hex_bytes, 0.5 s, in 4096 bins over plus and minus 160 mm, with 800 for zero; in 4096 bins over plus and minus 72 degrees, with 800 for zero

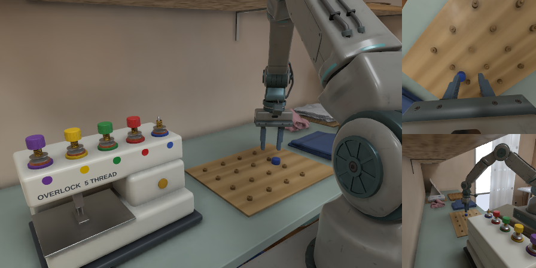R 221 338 817, -1 100 0, -100 -1 6, 40. Base. Camera 418, -1 34 94, 100 2 0

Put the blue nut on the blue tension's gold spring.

73D6F38D58027FD7ABA3C800800800
